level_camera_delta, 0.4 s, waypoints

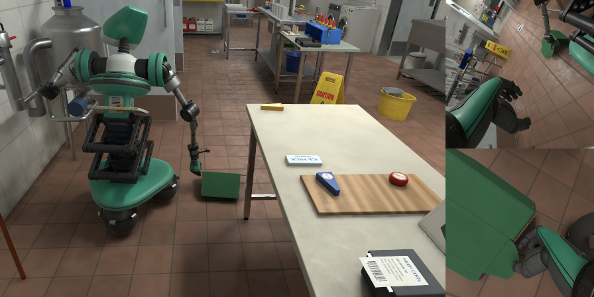R -121 1279 1925, 17 82 55, 0 55 -83, 16, tips 15 25 125, 15 69 126, 6 43 74, -10 40 66, -22 39 60. L -801 660 2107, -4 97 24, -99 -1 -13, 52, tips 15 -13 124, 21 -80 125, 4 -80 125, -12 -81 121, -27 -82 110. Base. Camera 1402, 2 49 87, 100 -3 0

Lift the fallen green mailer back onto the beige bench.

R504512516500500500487t500508499i500492499m500500500r500500499l501500500 L500500500500500500499t500500500r500499500l500501500
